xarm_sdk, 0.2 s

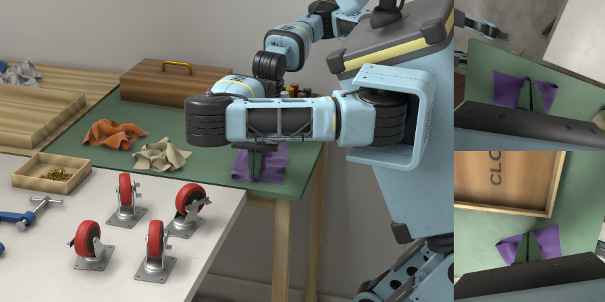R 414 -127 878, 0 0 -100, -97 -23 0, 1. L 376 79 880, 1 0 -100, 98 22 1, 2. Base. Camera -161 1634 1748, 33 -84 -44, -93 -37 1
right.set_servo_cartesian([413.8, -126.8, 878.2, -179.8, 0.0, -77.0])
right.set_gripper_position(12)
left.set_servo_cartesian([376.0, 79.3, 880.0, 179.5, 0.3, 102.8])
left.set_gripper_position(16)
base.move(0.0, 0.0, 0.0)

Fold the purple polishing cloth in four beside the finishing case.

right.set_servo_cartesian([407.9, -128.1, 877.8, -179.8, 0.0, -77.0])
right.set_gripper_position(0)
left.set_servo_cartesian([369.6, 77.5, 878.8, 179.6, 0.2, 102.8])
left.set_gripper_position(0)
